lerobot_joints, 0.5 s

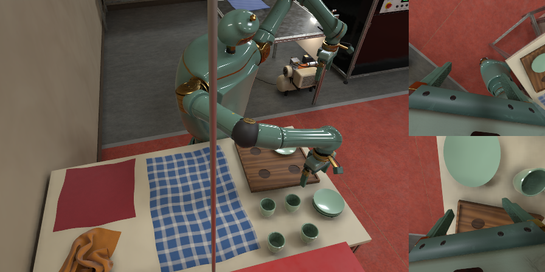R joints 112 18 -110 73 -103 91 -139, 600 -108 881, 0 1 -100, -29 -96 -1, 110. L joints 13 135 0 122 153 -80 46, 390 372 1031, 1 0 -100, 0 -100 0, 110. Torso joints 231. Base. Camera 734 -900 1774, -47 55 -69, 77 64 -2
{"right_j1.pos": 111.9, "right_j2.pos": 18.2, "right_j3.pos": -109.5, "right_j4.pos": 72.7, "right_j5.pos": -103.1, "right_j6.pos": 91.3, "right_j7.pos": -139.2, "right_grip.pos": 100, "left_j1.pos": 12.8, "left_j2.pos": 135.0, "left_j3.pos": -0.1, "left_j4.pos": 121.9, "left_j5.pos": 152.9, "left_j6.pos": -80.0, "left_j7.pos": 46.4, "left_grip.pos": 100, "t1.pos": 231.4, "forward.pos": 0.0, "left.pos": 0.0, "turn_left.pos": 0.0}

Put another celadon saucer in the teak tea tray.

{"right_j1.pos": 108.1, "right_j2.pos": 12.9, "right_j3.pos": -110.7, "right_j4.pos": 53.0, "right_j5.pos": -101.4, "right_j6.pos": 92.3, "right_j7.pos": -148.8, "right_grip.pos": 100, "left_j1.pos": 12.7, "left_j2.pos": 135.0, "left_j3.pos": -0.1, "left_j4.pos": 121.9, "left_j5.pos": 153.0, "left_j6.pos": -80.0, "left_j7.pos": 46.4, "left_grip.pos": 100, "t1.pos": 231.4, "forward.pos": 0.3, "left.pos": 0.0, "turn_left.pos": 0.0}
